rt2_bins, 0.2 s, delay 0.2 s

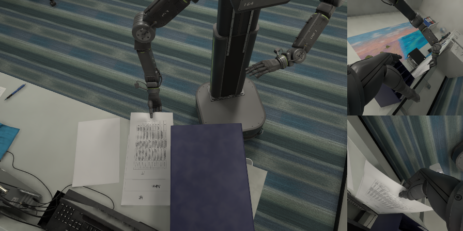R 244 -511 10, 98 -18 -1, -1 0 -100, 0, tips 12 32 106, 18 41 105, 4 40 106, -11 38 102, -23 40 92. L 197 -6 136, 16 -74 -66, -14 64 -75, 81, tips 13 11 103, 20 -107 95, 3 -111 99, -13 -107 94, -28 -96 80. Camera 853 -400 1181, -45 0 -89, 17 98 -9

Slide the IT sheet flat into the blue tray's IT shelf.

0 103 132 144 129 134 131 255 128 128 128 128 128 128 128 128 128 128 128 128 128 128 128 128 128 128 128 128 128 0 128 128 128 128 128 128 128 128 128 128 128 128 128 128 128
